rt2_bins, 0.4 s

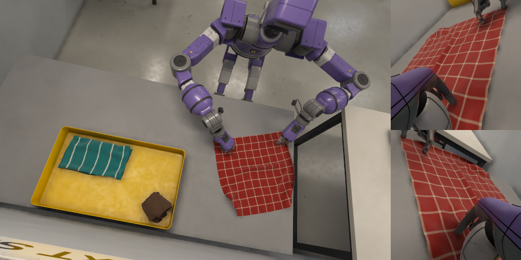R 605 -95 815, -1 -1 -100, 44 90 -1, 39, tips 15 9 124, 15 83 125, 6 43 74, -10 40 66. L 499 199 815, -1 1 -100, -90 44 1, 39, tips 15 -9 125, 15 -84 125, 7 -44 75, -10 -40 66. Base. Camera 985 -297 1882, -37 5 -93, -17 98 12

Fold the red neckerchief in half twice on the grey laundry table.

0 128 128 127 128 128 128 162 128 131 128 128 124 128 128 128 128 128 128 128 128 128 127 128 128 128 165 128 124 128 128 132 129 128 128 128 128 128 128 128 128 128
